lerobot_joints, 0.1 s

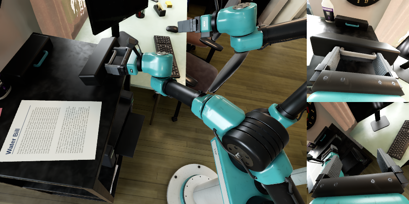R joints 17 -20 134 -96 23 -73, 406 -505 1267, 71 -47 -53, -67 -69 -28, 94. L joints -49 64 71 -117 45 -61, 683 -406 1152, 95 -22 -21, -22 -97 0, 88. Camera 605 96 1646, -12 -54 -83, -99 2 13
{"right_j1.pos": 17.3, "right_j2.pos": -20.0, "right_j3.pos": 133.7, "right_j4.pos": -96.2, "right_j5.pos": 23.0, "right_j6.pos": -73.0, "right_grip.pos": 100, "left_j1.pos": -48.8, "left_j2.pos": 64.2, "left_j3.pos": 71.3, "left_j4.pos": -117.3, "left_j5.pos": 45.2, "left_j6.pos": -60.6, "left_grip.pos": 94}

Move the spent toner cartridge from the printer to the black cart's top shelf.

{"right_j1.pos": 17.3, "right_j2.pos": -20.0, "right_j3.pos": 133.7, "right_j4.pos": -96.1, "right_j5.pos": 22.9, "right_j6.pos": -73.1, "right_grip.pos": 100, "left_j1.pos": -47.9, "left_j2.pos": 66.8, "left_j3.pos": 68.2, "left_j4.pos": -115.6, "left_j5.pos": 43.1, "left_j6.pos": -62.6, "left_grip.pos": 84}
